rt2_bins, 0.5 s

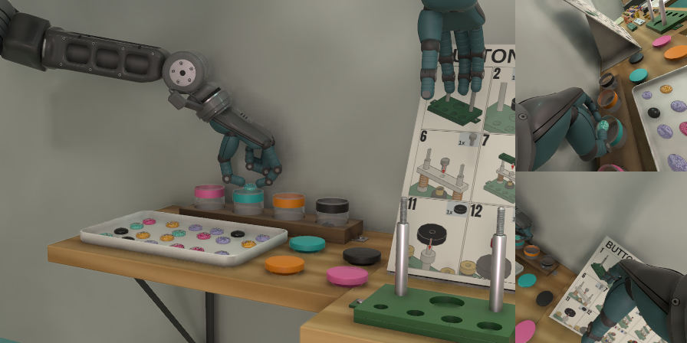R 330 -415 250, 0 0 -100, 100 0 0, 96, tips 15 -12 123, 21 106 124, 4 106 125, -13 107 122. L 480 -57 61, 6 0 -100, -34 94 -2, 8, tips 18 -30 106, 18 -62 109, 6 -45 64, -10 -42 57. Camera -616 -686 312, 86 48 -17, 49 -87 0

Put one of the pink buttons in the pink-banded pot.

0 128 128 128 128 128 128 0 128 128 128 128 128 128 128 128 128 128 128 128 128 128 128 128 128 128 199 127 133 128 127 122 128 128 128 135 128 129 134
